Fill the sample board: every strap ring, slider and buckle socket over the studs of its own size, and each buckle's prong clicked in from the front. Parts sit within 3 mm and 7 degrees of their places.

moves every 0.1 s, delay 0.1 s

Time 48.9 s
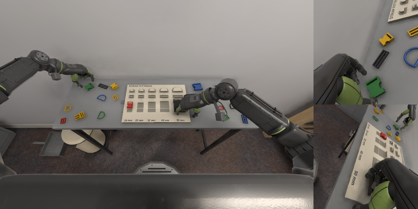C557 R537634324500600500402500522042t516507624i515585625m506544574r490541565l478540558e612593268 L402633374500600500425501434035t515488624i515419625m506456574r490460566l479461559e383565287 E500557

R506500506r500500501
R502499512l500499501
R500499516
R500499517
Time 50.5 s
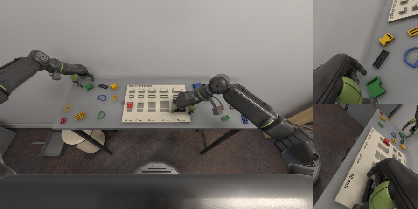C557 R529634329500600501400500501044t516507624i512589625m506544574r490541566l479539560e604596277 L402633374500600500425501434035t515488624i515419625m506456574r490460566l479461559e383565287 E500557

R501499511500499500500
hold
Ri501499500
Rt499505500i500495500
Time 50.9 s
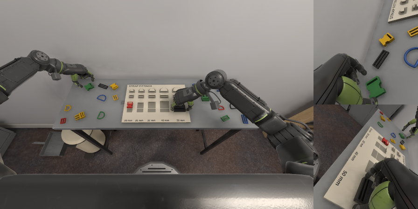C557 R529634332500600500400500500043t516507624i515586625m506544574r490541566l479539560e602596279 L402633374500600500425501434035t515488624i515419625m506456574r490460566l479461559e383565287 E500557

Ri500495500
Ri500495500
Rt500504500i500495500
Rt500503500i500496500
Rt501509499i501490499m500500497r500500498l500501498
Rt501516498i501484498r500500497l501500497
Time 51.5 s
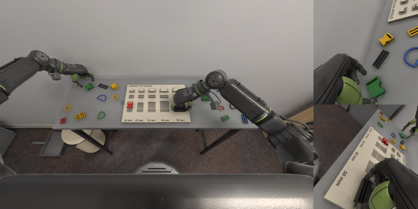C557 R529634332500600500400500500036t515511624i515581625m506544574r490541566l479539560e603596279 L402633374500600500425501434035t515488624i515419625m506456574r490460566l479461559e383565287 E500557

Rt501517498i502483498m500500497
Rt501519498i502481498m500500497r500500497l501501497
R501499498m500500497r500500497l501500498
R501499496m500500497l500500498
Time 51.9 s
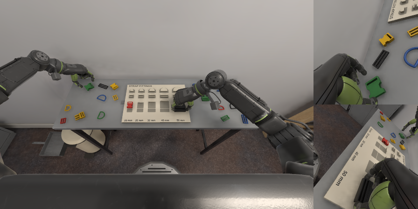C557 R529634332500600501400500500034t515513624i515580626m506544569r490541562l479540556e603596279 L402633374500600500425501434035t515488624i515419625m506456574r490460566l479461559e383565287 E500557

Rm500500497r500500497l500500498
hold
Ri502481497m500500497r500500497l500501498
hold
Rt502514498i502485498l500500499 L501499499
Rt501505500i501495500m500500501r500500501 L501501498500501500500
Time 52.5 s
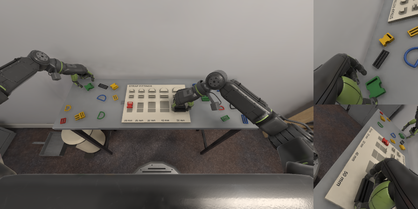C557 R529634331500600501400500501034t514513624i515580626m506544565r491540558l479540553e603596279 L402633374500600500425501434035t515488624i515419625m506456574r490460566l479461559e383565287 E500557

Rt500499500i500501500l500500501 L501504497
Rt500497500i500503500l500500501 L501508497
R500499498t500495500i500505500m500500501 L501511498
R500496499 L501510499
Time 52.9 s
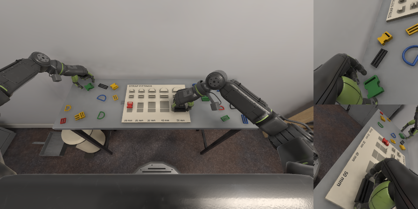C557 R529634331500600501400500500038t514511624i515583626m506544566r491540559l478540553e603596279 L402636373500600500424500434035t515488624i515419625m506456574r490460566l479461559e384567287 E500557

R501491500i500502500m500500502r500500502l500500501 L500506499t500495500i500505500
R504486501t501499500m500500504r500500503l501499503
R509484503t501505500i500496500m500500507r499500507l501499506 L501499499t500495500i500505500
R521487509t501505500m500500506 Lt500496500i500505500
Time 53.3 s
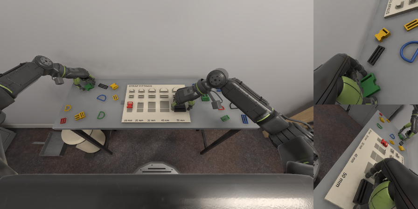C557 R530631331500600500400500500043t514507624i515586626m506544568r491540561l478540554e604595280 L402639373500600500424501434030t515485624i515422625m506456574r490460566l479461559e384568287 E500557

R534492517l500500503 Lt500496500i500505500
R550498525i500498500r500500501 Li500505500
R559502530500499500500t500508499i501492499m500500499r500500498l500500499 Lt500501500i500502500
R557505528t500502500i501497500m501500500r500500499l500499500 Lt501494499i501507499l500500499
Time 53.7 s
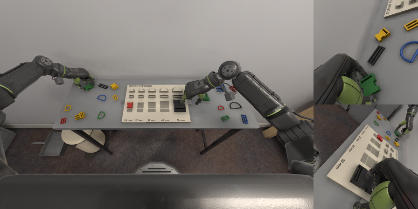C557 R547628340500600500400500500035t515512624i515582626m506544574r490540566l479539559e608589279 L402639373500600500424501434024t515481624i515427626m506456574r490460566l479461559e384568287 E500557

R548507524t500511499i501489499m500500498r500500498l500500498 L501498499t501486498i502514497m500500497r500500497l500500497
R534506517t500497500i500503500m500500501r500500501l500500501 L500494498t502479496i503520495
R520503509500499499500 L501488498m500500497r500500497
R509501503 L506481496500499500500t501480495i502520494m500500497r500500497l501500498
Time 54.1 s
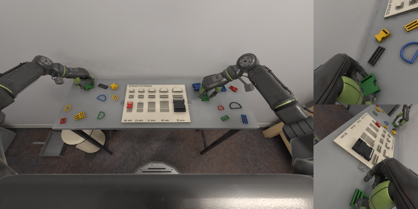C557 R564631349499600500400499499024t515519624i516574625m506544573r490540565l478539558e608587281 L402638373500600500424500434021t515479624i516429625m506456572r490460563l479460557e384568287 E500557

L513477494500497500500m500500497l501499498
L526481489500493500500m500500497r500500497l501499498
R500499499 L538489485499490500500m500500497r500500497l500500498e489485488
L548495482499488500500
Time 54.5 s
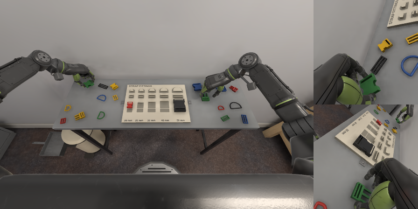C557 R567631350500600500400500498033t515514624i515580625m506544574r490540566l478539560e608586282 L408630371500600500428500430021t515479624i515429625m506456568r490460561l479460555e379563283 E500557

L552498481500486499500i503520495m500500497r500499497l500500498
L554499480500485499500
L555499480499486499500e504506505
L557500479499486500500m500499498r500499499l500499499e509519509
